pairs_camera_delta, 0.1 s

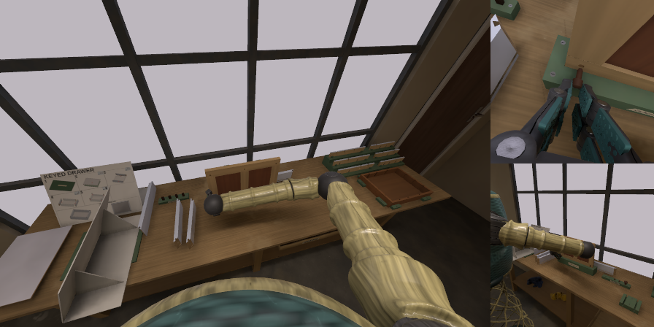R -161 238 907, -13 28 95, 97 -16 18, 13. Base. Head -5 41. Camera 1674, 0 -76 -66

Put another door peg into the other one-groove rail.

position x=-2 y=-4 z=+3 rotation rx=-0.3 ry=+0.2 rz=+0.2 grip=-12 | base forward=+0 left=+0 turn_left=+0.0 | head pan=-0.2 tilt=+0.0
